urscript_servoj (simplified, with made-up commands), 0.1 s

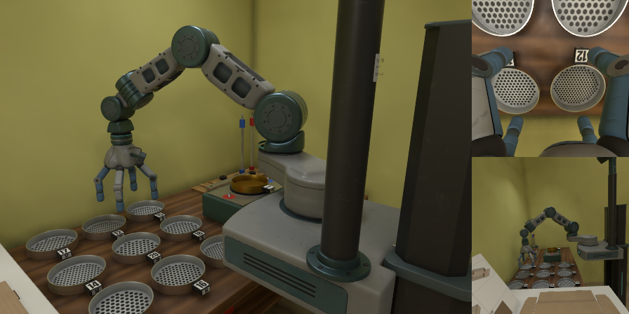R joints 27 -50 46 83 0 51 -22, 626 106 109, -1 0 -100, 70 71 -1, 138, tips 0 -79 157, 78 0 158, 0 78 158, -79 0 157. Torso joints 578. Base. Camera -235 576 478, 65 -72 -26, -74 -67 0
servoj([0.4696, -0.8786, 0.8084, 1.4509, -0.0004, 0.8954, -0.3854])
rq_move(35)
set_thumb([0.000, -0.079, 0.157])
set_index([0.078, 0.000, 0.158])
set_middle([0.000, 0.078, 0.158])
set_ring([-0.079, 0.000, 0.157])
set_torso([0.578])
set_base([0.000, 0.000, 0.0000])

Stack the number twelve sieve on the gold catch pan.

servoj([0.3420, -0.7811, 0.9477, 1.2723, -0.0001, 0.9235, -0.3563])
set_middle([0.000, 0.079, 0.157])
set_base([0.000, 0.000, 0.0001])
